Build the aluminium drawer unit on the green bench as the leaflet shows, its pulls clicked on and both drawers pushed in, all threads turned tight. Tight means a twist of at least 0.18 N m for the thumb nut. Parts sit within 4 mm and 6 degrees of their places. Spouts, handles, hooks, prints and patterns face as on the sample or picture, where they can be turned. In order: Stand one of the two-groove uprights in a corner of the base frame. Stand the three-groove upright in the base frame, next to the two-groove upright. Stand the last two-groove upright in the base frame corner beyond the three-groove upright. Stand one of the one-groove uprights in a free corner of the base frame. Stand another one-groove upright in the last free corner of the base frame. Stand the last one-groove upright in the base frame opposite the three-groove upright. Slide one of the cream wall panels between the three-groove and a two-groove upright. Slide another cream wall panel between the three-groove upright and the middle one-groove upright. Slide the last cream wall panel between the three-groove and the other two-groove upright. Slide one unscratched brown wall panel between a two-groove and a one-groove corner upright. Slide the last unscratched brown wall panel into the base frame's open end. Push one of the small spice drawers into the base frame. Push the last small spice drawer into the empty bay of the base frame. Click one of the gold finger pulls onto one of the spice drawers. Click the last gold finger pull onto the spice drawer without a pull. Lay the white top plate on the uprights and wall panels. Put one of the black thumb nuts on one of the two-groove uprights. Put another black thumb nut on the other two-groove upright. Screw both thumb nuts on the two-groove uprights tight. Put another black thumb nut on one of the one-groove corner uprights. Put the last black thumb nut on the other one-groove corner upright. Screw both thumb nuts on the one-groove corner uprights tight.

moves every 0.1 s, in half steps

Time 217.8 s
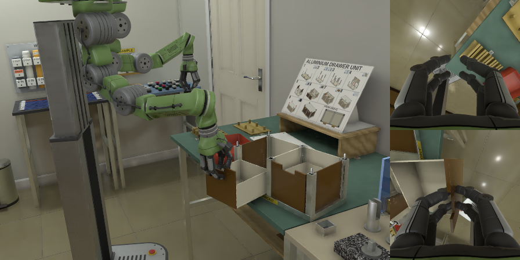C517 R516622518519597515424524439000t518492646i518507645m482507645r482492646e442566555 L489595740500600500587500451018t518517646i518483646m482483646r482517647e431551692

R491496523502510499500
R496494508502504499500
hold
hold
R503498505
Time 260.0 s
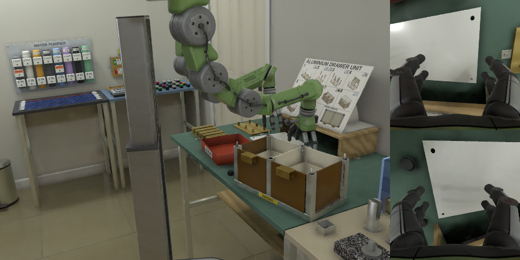C517 R605637607494598521474478594115t518434647i518565647m482565647r482434647e540574558 L588634670505598479483521596116t518566647i518434647m482435647r482566646e516582647

L501520487497480502500
hold
hold
hold
R497504499e503490501 L495504503e498488501
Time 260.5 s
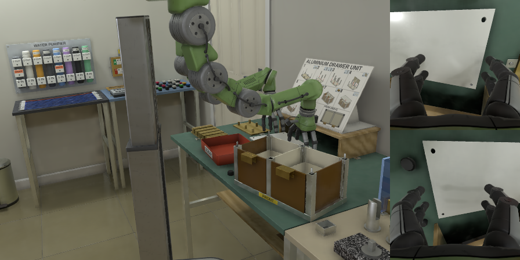C517 R605637607494597521474478594115t518434647i518565647m482565647r482434647e540574558 L588637668506597478474522594116t518566647i518434647m482435647r482566646e516583647

R496512501 L493512507500498500500e497490502
R493524504 L490522507e496498501
R492534503502498499500e501504502 L489532505e496510501
R495532503 L492532503
R496530501 L497530499
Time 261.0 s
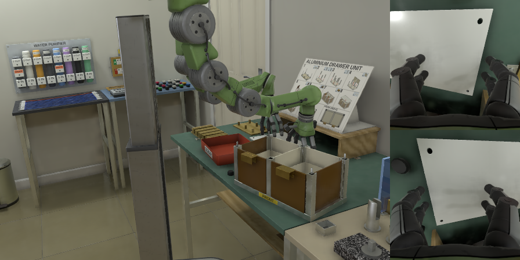C517 R604643608494597522473477594115t518434647i518565647m482565647r482434647e540574558 L587643670506597478473523594116t518566647i518434647m482435647r482566646e515583647

R498522504 L500522493
R496514505 L502512489
R494504509 L501504487
R492500510500500500500 L501500487
R495498511 L500498486
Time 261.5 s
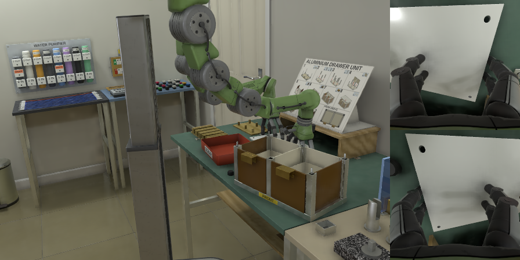C517 R604647610494597522473477594115t518434647i518565647m482565647r482434647e540574559 L587647668506597478473522594116t518566647i518434647m482435647r482566646e515584646

R496498508 L501498487t500499500
R497498507t501503500i500501499r500503500 Lr500498501
L500498493t500495501r500496501
R497494502t501506501r500506501 L498494494r500495502
R497488502t500507502r500507502 L498490494t500493502r500494502
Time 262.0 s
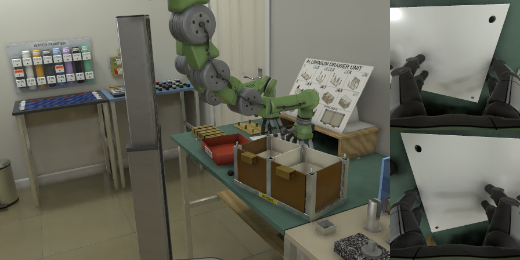C517 R604647611494597521473478594119t519430645i518565647m482565647r482430645e540574560 L588647667506598479473522594119t518569645i518434647m482435647r482570645e514584646

R497480499r500508502 L499482491r500493502
R499474496t500508502r500509502 L499476488499498498500t500492502r500492502
R500474490502498499500t500509502 L498476479t500493502i500501500m500502500r500493502
R503478483500496500500t500509502r500510503 L497478473500496500500t500491503i500507502m500508502r500489503
R504482478500494500500t500509502 L497482463500494500500t500488503i500513502m500514502r500484504
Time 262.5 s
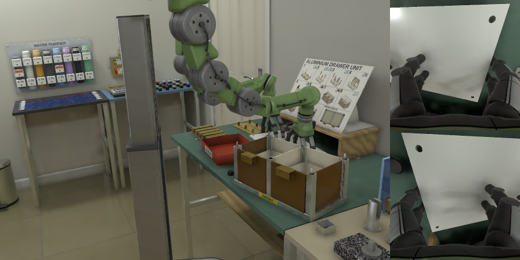C517 R604643608494597521472478593118t519432646i518566646m482565647r482432645e540574559 L587643665507598479472522593117t518569646i518436647m482437647r482569646e513584645

R507484471500492500500t500509502r500510503 L497486456500492500500t500487503i500514502m500514502r500482504
R508488468503492501500t500510502 L496490452498492501500i500508501m500508501r500484503
R506488469501492502500t500511502r500512503 L496490452497494499500t500492501i500500501m500500501r500489502
R504488473500494500500 L496488455499494498500t500495501i500495500m500495500r500493502
R504486478500494500500t500512502r500513503 L495488457499494498500t500496501i500493499m500493499r500495501
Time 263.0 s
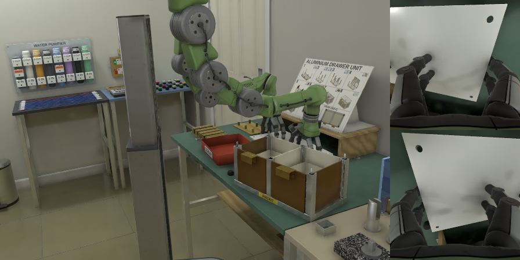C517 R607641601492597521466478591118t519432646i518566646m482565647r482432646e541573555 L587641656508598479466522592104t518567646i518447649m482448649r482566647e509585641

R503486483r500513503 L498484465t500496501i500493498m500493498r500496501
R500482490503496501500t500512502 L499482474497498499500i500494498m500494498r500495501
R498474497 L500472483t500495502i500495499m500495499r500495502
R496462501500498500500t500510502r500512502 L499464488t500494502r500494502
R495446503r500511502 L502446492
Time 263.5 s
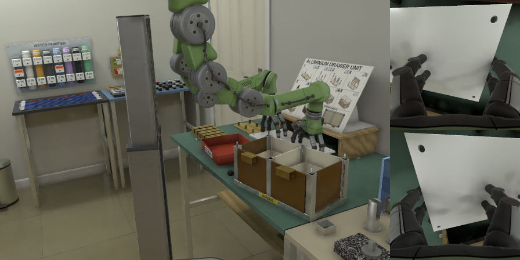C517 R608636596492597521463477590114t519436646i518566646m482565647r482436647e541573554 L586636651508597479464522590120t518573645i518437648m482438647r482572645e507584640

R495432503t500509502 L500432493500500500500i500499500m500498500
R496420505t500508502r500509502 L500420493t500490502i500502500m500502500r500489503
R495414503 L500414493t500487503i500508501m500508501r500484504
R496410505t500507502r500508502 L502410492t500484504i500513502m500513502r500479505
R495412503 L500412490t500484504i500511502m500511502
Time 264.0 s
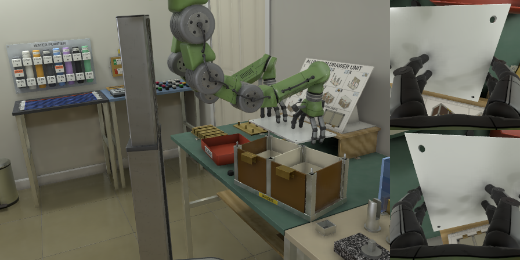C517 R608617596492598520463478590115t519435647i518566646m482565647r482435647e542568554 L586617651509598480463522591110t518569646i518444648m482444648r482569646e510580641

R492420496e509482506 L497420481497498499500t500489503i500503501m500503501r500485503e510454500
R490432485501498502500r500510502 L492432467t500493502i500496500m500496500r500490502
R486450468501496502500 L487450448498498501500t500495501i500493499m500493499r500494501
R481468450501494502500r500511502 L482468430498496501500t500495501i500493499m500493499r500495502
R480482434501494502500 L476482415500494500500t500495501i500494499m500494499r500495502
